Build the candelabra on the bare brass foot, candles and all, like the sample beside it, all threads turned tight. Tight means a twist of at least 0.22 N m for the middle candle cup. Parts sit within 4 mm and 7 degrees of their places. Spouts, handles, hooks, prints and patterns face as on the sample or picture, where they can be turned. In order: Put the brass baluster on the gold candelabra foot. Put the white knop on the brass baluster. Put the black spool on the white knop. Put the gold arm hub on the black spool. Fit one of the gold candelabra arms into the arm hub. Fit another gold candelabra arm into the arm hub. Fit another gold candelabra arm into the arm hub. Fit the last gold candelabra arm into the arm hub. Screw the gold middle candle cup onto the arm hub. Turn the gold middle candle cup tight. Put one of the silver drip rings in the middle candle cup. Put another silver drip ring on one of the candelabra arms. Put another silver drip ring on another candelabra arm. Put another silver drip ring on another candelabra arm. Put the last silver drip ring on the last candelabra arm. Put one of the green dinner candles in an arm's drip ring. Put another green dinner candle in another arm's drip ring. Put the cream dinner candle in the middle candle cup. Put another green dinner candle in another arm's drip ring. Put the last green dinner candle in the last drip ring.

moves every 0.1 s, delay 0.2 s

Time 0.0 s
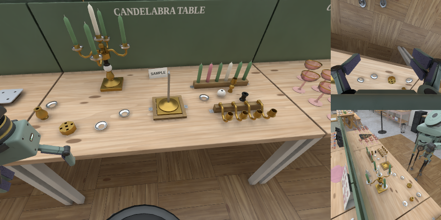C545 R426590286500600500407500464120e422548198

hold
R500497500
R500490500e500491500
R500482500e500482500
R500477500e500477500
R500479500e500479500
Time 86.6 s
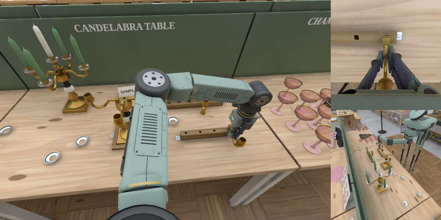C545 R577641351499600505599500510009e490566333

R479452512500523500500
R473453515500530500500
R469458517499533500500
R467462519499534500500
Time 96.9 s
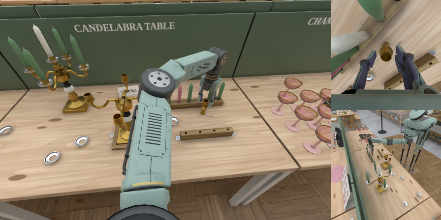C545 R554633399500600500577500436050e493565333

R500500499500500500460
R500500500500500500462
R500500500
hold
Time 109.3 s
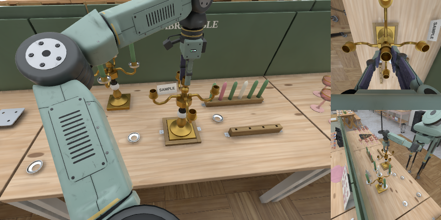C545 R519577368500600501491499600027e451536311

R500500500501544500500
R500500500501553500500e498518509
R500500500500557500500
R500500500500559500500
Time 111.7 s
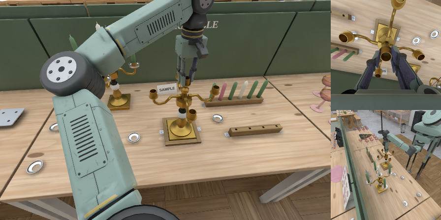C545 R519578368499600501405499470027e451547317

R501500499500519500500e499491495
R501500499500521500500
R501500499500535500500
R501500499500548501500
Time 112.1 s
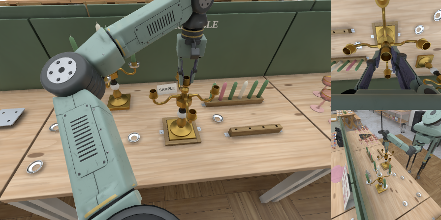C545 R519577368499600501400499500027e451547317

R501500499500549501500
R501500499500540501500
R500500499500523500500
R500500499500510500500
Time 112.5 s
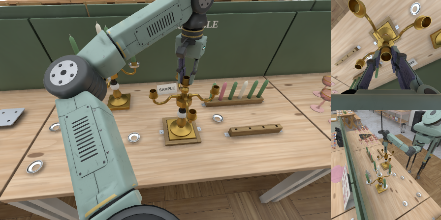C545 R519577368500600502417499556027e451550318

hold
hold
R500501499499499500510
hold
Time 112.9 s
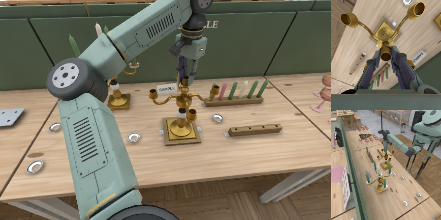C545 R519577368500600502431499572027e451551319

hold
hold
R500500500500497501500
R500500500500485501500
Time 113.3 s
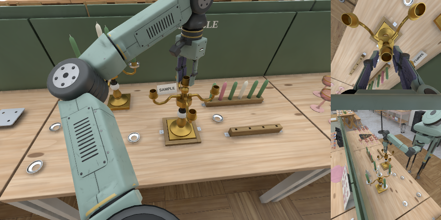C545 R519578367500600501430500572037e451551319

R500500500500470500500
R500500500501455500500
R500499500501445500500e500483493
R500499500500439500500
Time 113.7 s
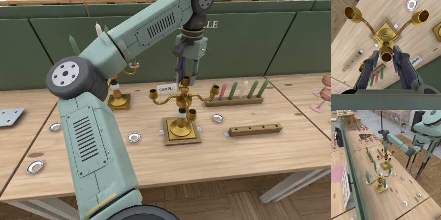C545 R519578367499600501417499555037e451550318

R500500500500438499500
R500500500500437500500
R500500500500439500500
R500500500500438500500
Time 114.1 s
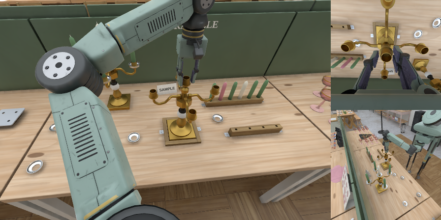C545 R519578368499600500403499475037e451543315

R499500500500438500500e500492495
R500500501501437500500
R500500500501438500500e499501500
R500499500501438500500
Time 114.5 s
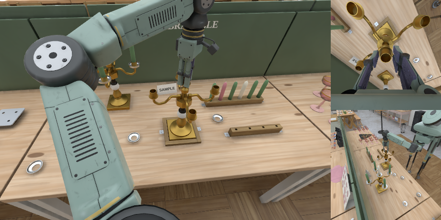C545 R519578368498600499458498409037e452538313

R500500500500439500500e499504501
R500500500500439500500e499502501
R500501500501439500500e498505502
R500500500501438500500e499499499
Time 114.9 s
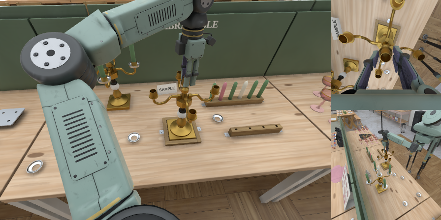C545 R519577368499600499544499410037e452537312

R500500500501437500500e499502500
R500499500500438500500e500498499
R500500500500437500500e500501501
R500500500500438500500e500501501
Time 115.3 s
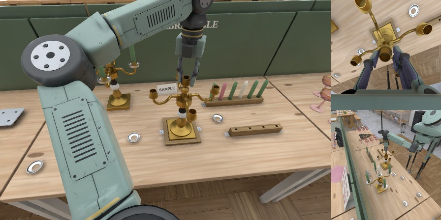C545 R519577368500600499597500476037e452538312

R500500500500437500500e500502501
R500500500500439501500e500500500
R500500500500438501500e500499500
R500500500500439501500
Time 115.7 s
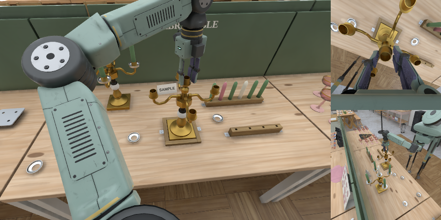C545 R519577368500600499579500561037e451538312

R500500500500440500500e500498498
R500500500501447500500e500501500
R500501500500458500500
R500500500500476500500
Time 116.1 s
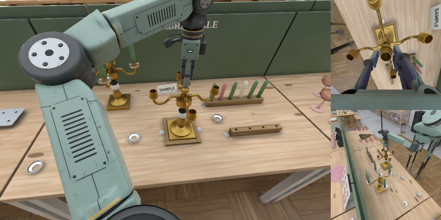C545 R519578368500600500504500600037e452537312

hold
hold
hold
R500500500500500500463
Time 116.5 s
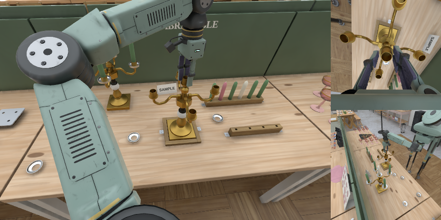C545 R519578367500600500465500594037e452536311

hold
hold
hold
hold
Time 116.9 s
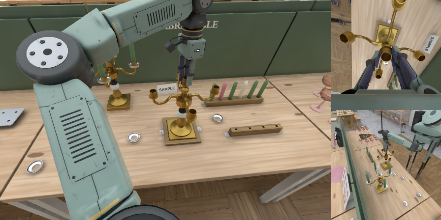C545 R519578368500600500465500594027e452536311

hold
R500500499500509500500
R500500499500523500500
R500500499500538500500
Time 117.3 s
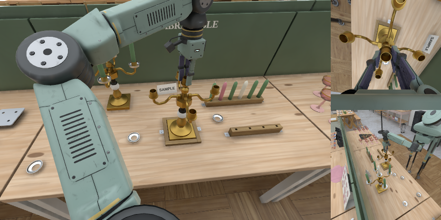C545 R519578368500600500466500594027e452536311

R500500499500551500500
R500500499500559500500
R500500499500561500500e499519510
R500500500500562500500
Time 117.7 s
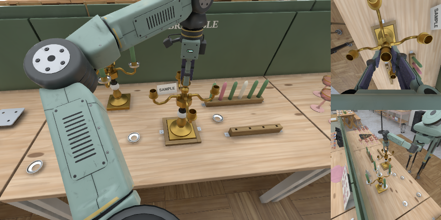C545 R519578368500600500525500597026e451539313

R499500500500563500500
R499500500500562500500e500506503
R499500500500561500500e500502501
R500500501500562500500
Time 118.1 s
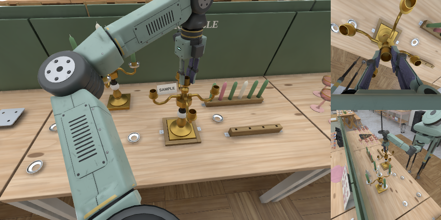C545 R519578368500600500591500542026e451547316

R500500501500563500500e500499500
R500500501500561500500
R500500501500561500500e500496498
R500500501500561500500
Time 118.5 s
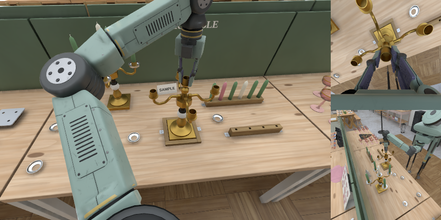C545 R519578368500600500590500456026e451548317

R500500501500561500500e500500500
R500500501500561500500e500498499
R501500501500562500500
R501500501500562500500e501498499
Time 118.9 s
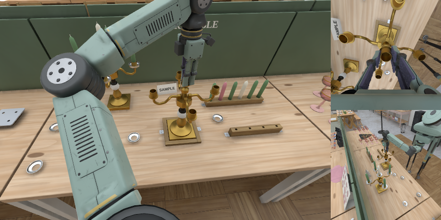C545 R519578368500600500523500403026e451548317

R501500501500561500500
R501500501500561499500e500499500
R501500501500562499500e500499500
R501500500500563500500e501499500
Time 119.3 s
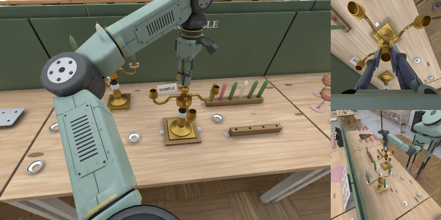C545 R519578368500600500440500420026e451548317

R502500500500561500500e501497499
R501500500500562500500
R501500500500563500500
R501500500500557500500e501508504
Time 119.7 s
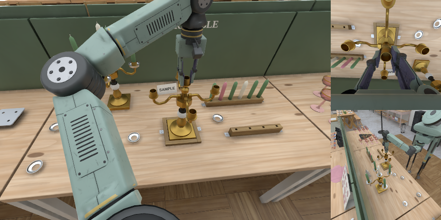C545 R519578368500600499400500497026e452547317

R501500499500547500500e500496498
R501500499500533500500
R501500500500516500500
R501500500500505500500
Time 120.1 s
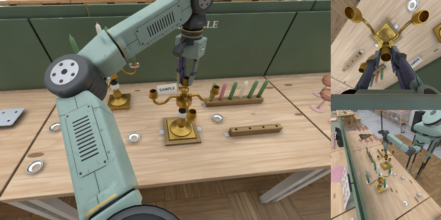C545 R519578368500600500425500566026e452549318

hold
hold
R501500500500499500510
hold
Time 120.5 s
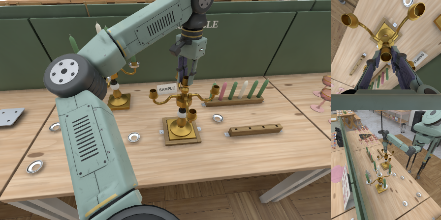C545 R519578368499600499431500572026e452549318

hold
hold
R500500499500493500500
R500500499500480500500e498492496
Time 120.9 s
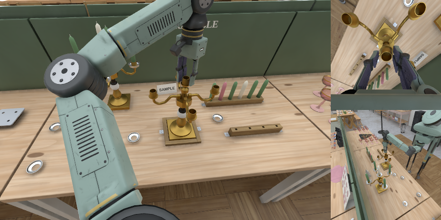C545 R519578368499600499430500572037e452549318

R500500500500464500500
R499499500500452499500
R499500500500445499500
R500500500500443500500
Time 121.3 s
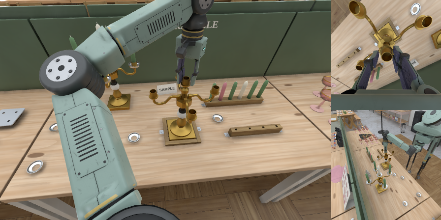C545 R520578368500600499409500542037e451546317

R501500500500443500500
R500499500500443500500
R499500500500443500500e500494496
R500500500500444500500
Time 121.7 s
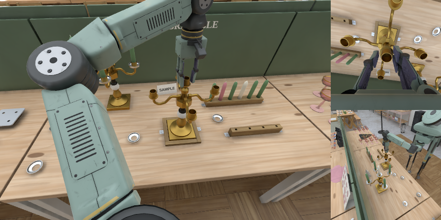C545 R519578368500600500407500462037e451541314

R501500500500443499500e499502500
R500499500500443500500
R500500500500443500500e499502501
R500500500500442500500
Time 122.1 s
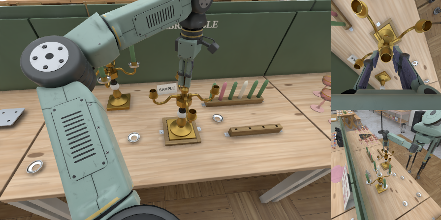C545 R520578368501600500464500407037e451538312

R500500500500443500500e499503501
R500500500500442500500e500501500
R501500500500443500500e500504502
R500500500500443500500e500499500
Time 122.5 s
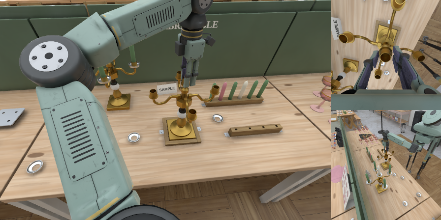C545 R519578368500600500545500411037e451538312

R500500500500443500500e499503501
R500500500500443500500e500500500
R500500500500443499500e500499499
R500499500500443500500e500499499
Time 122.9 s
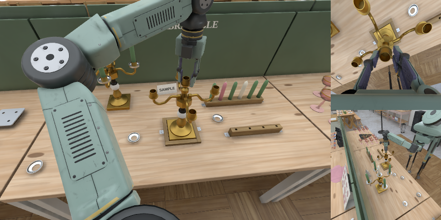C545 R520578368500600501596500472037e451539312

R500500500499442500500e500500500
R500500500499443500500e500501501
R500500500500442500500
R500500500500444500500e500500499
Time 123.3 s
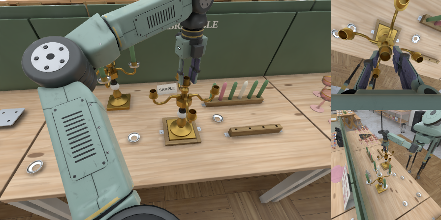C545 R520578368500600500586500552037e451539312

R500499500500443500500e500499499
R500500500500443499500e500499499
R500500500500446500500e500498499
R500500500500453500500
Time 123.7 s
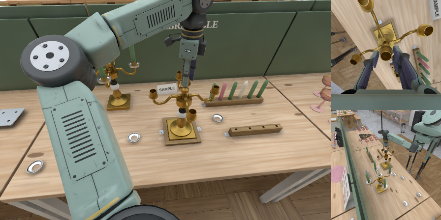C545 R520578368500600500522500598037e452538312

R500500500500468500500
R500500500500485500500
hold
hold
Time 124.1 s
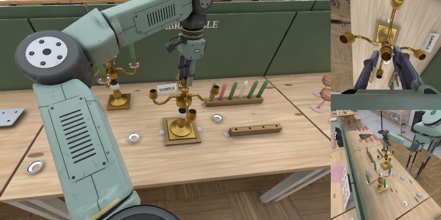C545 R519578367500600500465500594037e452536311

R500500500500500500500
hold
hold
R500500500500500500463
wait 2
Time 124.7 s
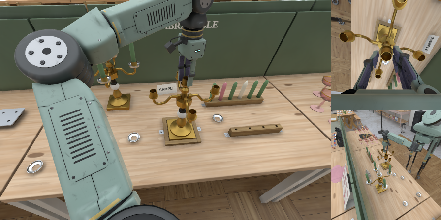C545 R520578368500600500464500593036e452535311

hold
hold
hold
R500500499500508500500
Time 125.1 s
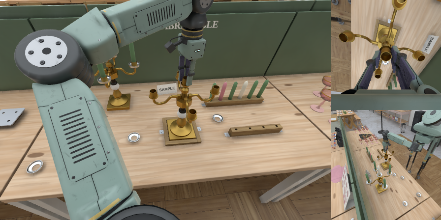C545 R519578368500600500464500593027e452535311

R500500499500522500500
R500500499500539500500e498515508
R500500499500552500500
R500500499500560500500
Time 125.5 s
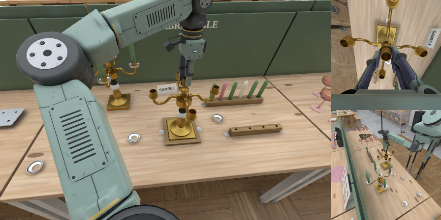C545 R519578368500600500483500599027e451536311

R499500499500562500500
R499500499499561500500
R499500500499562500500
R499500500500561500500e500507504
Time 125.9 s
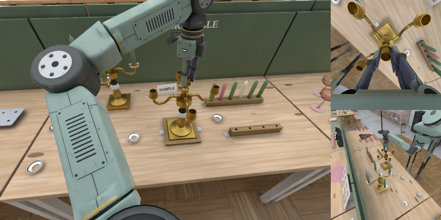C545 R519578367500600500563500578027e451543315

R499500500500563500500
R499500501500562500500e500500500
R499500501500562500500e501497499
R500500501500562500500
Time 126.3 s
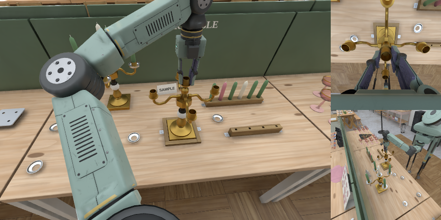C545 R519578367500600500600500500027e451548317

R500500501500561500500e501499500
R500500501500562500500
R500500501500561500500e500497499
R501500502500561500500e500497499
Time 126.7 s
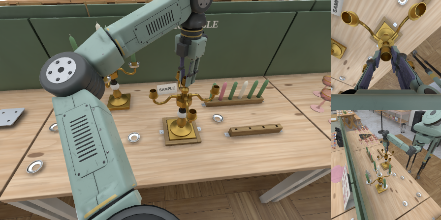C545 R519578368500600500563500422027e451547317

R501500501500562500500
R501500501500561500500e501500500
R501500501500561500500
R502500501500562500500e500499500
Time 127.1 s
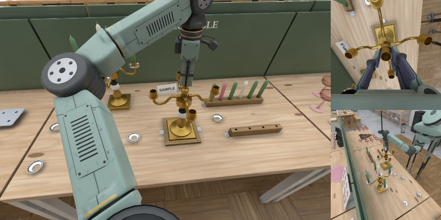C545 R519578368500600500480500402027e451548317

R502500501500562500500e500498499
R502500500500562500500e500499499
R502500500500561500500e499498498
R502500500500563500500
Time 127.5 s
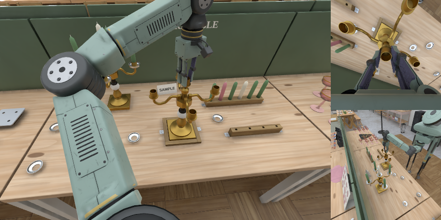C545 R519578368499600500411500454027e451547317

R502500500500563500500
R502500499500557500500e501508504
R501500499500548500500e499497498
R501500499500532500500
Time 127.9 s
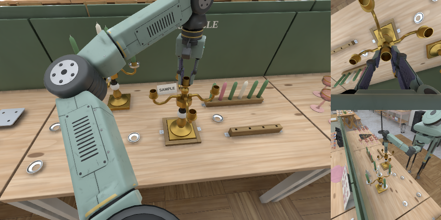C545 R519578368500600500408500539027e452549318

R501500500500516500500
Re500498499
hold
hold
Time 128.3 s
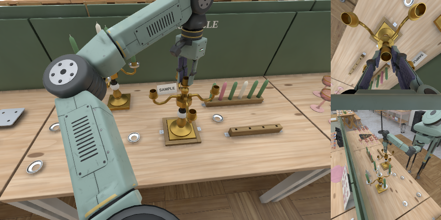C545 R519578368500600500430500571027e451549318

R501500500500500500510
hold
hold
hold
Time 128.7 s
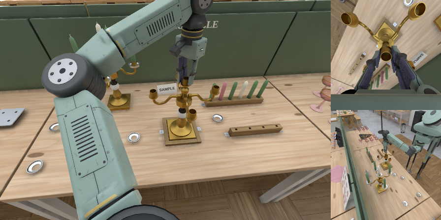C545 R519578368500600500430500571030e451548317

R500500500500492500500
R500500500500478500500
R500500500500462500500
R500500499500448500500
